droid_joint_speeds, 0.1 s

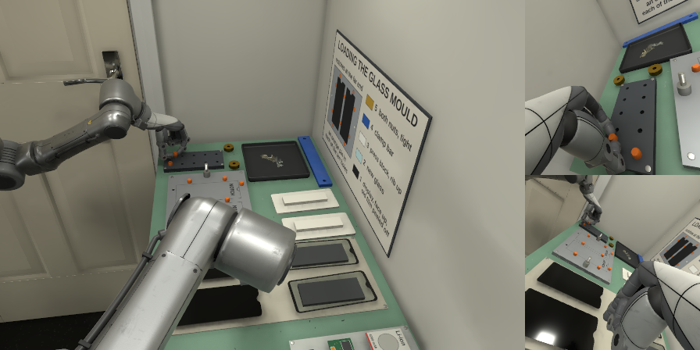R joints 54 44 -52 102 86 -56 -23, 638 -58 92, 2 12 -99, 17 98 12, 0, tips 22 47 87, 19 51 134, 7 47 80, -11 44 72. L joints -3 23 3 124 2 -86 41, 495 454 6, 8 -3 -100, -82 -57 -5, 1, tips 18 -38 122, 19 -64 124, 7 -47 76, -11 -44 68. Torso joints 721. Base. Camera 581 -498 611, 14 80 -58, 99 -15 2

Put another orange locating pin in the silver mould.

[0.00, 0.00, 0.00, 0.00, 0.00, 0.00, 0.00, 1.00, 0.000, 0.000, 0.000, 0.000, 0.000, 0.000, 0.000, 0.000, 0.000, 0.000, 0.000, 0.000, 0.06, 0.05, 0.02, 0.12, 0.08, -0.17, -0.03, 1.00, 0.000, 0.000, 0.000, 0.000, 0.000, 0.000, 0.000, 0.000, 0.000, 0.000, 0.000, 0.000, 0.000, 0.000, 0.000, 0.00]
